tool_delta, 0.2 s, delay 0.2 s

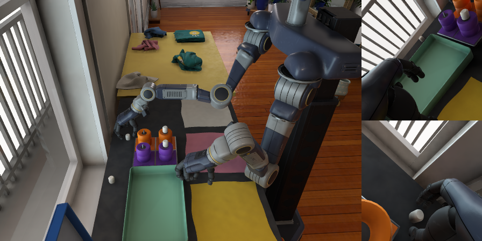R -241 827 999, 0 100 0, -98 0 -20, 41, tips 15 19 125, 24 75 125, 6 75 125, -10 40 66, -21 39 60. L 50 695 623, 0 100 0, 96 0 -29, 75, tips 14 -2 124, 24 -91 126, 6 -92 125, -10 -40 66, -21 -39 60. Base. Camera 848, 0 60 80, 100 0 0

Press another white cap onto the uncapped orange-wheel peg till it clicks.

R501500503500500500500t500499500i500500500r500501500l500500500 L500500500500500500499t500500500i500500500m500500500r500500500l500499500 B500500500
